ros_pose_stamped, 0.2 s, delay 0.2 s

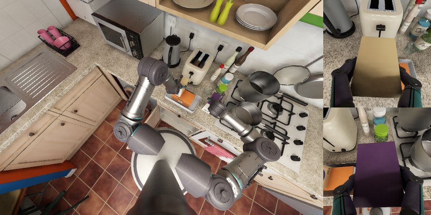R 437 -89 1117, 67 0 -74, 0 -100 0, 56, tips 0 -32 96, 8 34 97, -8 37 98. L 448 145 1099, 75 -1 -66, -2 -100 -1, 56, tips 0 33 97, 8 -33 97, -8 -37 98. Camera 28 31 1720, 30 20 -93, 55 -84 0
right_pose: {position: {x: 0.4365, y: -0.0893, z: 1.1170}, orientation: {x: -0.934, y: 0.001, z: -0.358, w: 0.000}}
right_gripper: {position: 0.0556}
right_thumb: {thumb_x: 0.0000, thumb_y: -0.0317, thumb_z: 0.0964}
right_index: {index_x: 0.0076, index_y: 0.0338, index_z: 0.0968}
right_middle: {middle_x: -0.0076, middle_y: 0.0366, middle_z: 0.0985}
left_pose: {position: {x: 0.4476, y: 0.1449, z: 1.0989}, orientation: {x: -0.911, y: 0.012, z: -0.411, w: 0.001}}
left_gripper: {position: 0.0564}
left_thumb: {thumb_x: 0.0000, thumb_y: 0.0328, thumb_z: 0.0966}
left_index: {index_x: 0.0076, index_y: -0.0327, index_z: 0.0968}
left_middle: {middle_x: -0.0076, middle_y: -0.0371, middle_z: 0.0978}

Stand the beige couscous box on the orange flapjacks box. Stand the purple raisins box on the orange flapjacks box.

right_pose: {position: {x: 0.4380, y: -0.0736, z: 1.1176}, orientation: {x: -0.934, y: 0.001, z: -0.358, w: 0.000}}
right_gripper: {position: 0.0409}
right_thumb: {thumb_x: 0.0000, thumb_y: -0.0148, thumb_z: 0.0937}
right_index: {index_x: 0.0076, index_y: 0.0144, index_z: 0.0949}
right_middle: {middle_x: -0.0076, middle_y: 0.0353, middle_z: 0.0988}
left_pose: {position: {x: 0.4477, y: 0.1441, z: 1.0992}, orientation: {x: -0.906, y: 0.012, z: -0.424, w: 0.002}}
left_gripper: {position: 0.0433}
left_thumb: {thumb_x: 0.0000, thumb_y: 0.0338, thumb_z: 0.0966}
left_index: {index_x: 0.0076, index_y: -0.0338, index_z: 0.0969}
left_middle: {middle_x: -0.0076, middle_y: -0.0382, middle_z: 0.0978}
